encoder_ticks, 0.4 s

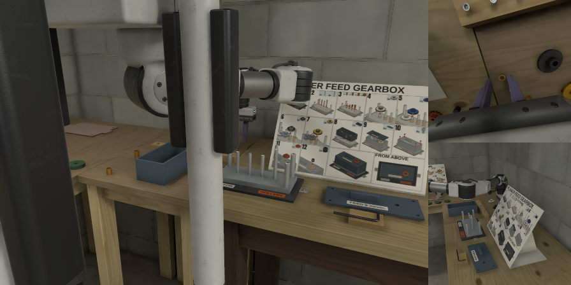R joints 34 85 -92 81 85 -87 47, 828 65 42, 1 0 -100, -1 100 0, 33. Torso joints 639. Base. Camera -257 -343 399, 86 41 -31, 42 -91 -1
2440,3015,1000,2973,3016,1060,2578,33,639,0,0,2048

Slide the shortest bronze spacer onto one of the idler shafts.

2426,2999,992,2950,3003,1073,2571,33,639,0,0,2048
